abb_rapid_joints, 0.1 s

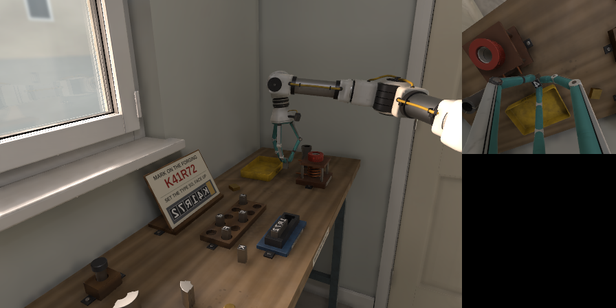R joints 101 62 -90 75 93 -102 -19, 595 -549 94, -10 1 -100, 84 54 -8, 14, tips 0 -16 199, 6 4 198, -14 8 199. Torso joints 291. Base. Camera 211 502 499, 48 -81 -32, -87 -50 -4
MoveAbsJ [100.9,62.1,-89.6,74.8,92.5,-101.6,-19.5], vmax, fine, tool0;
g_MoveTo 13.7;
Set_thumb [0.0,-16.0,198.8];
Set_index [6.4,4.2,198.4];
Set_middle [-13.8,8.5,198.9];
Set_torso [290.7];
Set_base [0.0,0.0,0.0];

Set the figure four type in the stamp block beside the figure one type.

MoveAbsJ [102.0,65.8,-89.4,86.2,94.5,-100.8,-33.7], vmax, fine, tool0;
g_MoveTo 0.0;
Set_thumb [0.0,-6.1,195.8];
Set_index [-4.5,-2.7,193.6];
Set_middle [-1.8,-0.4,194.0];
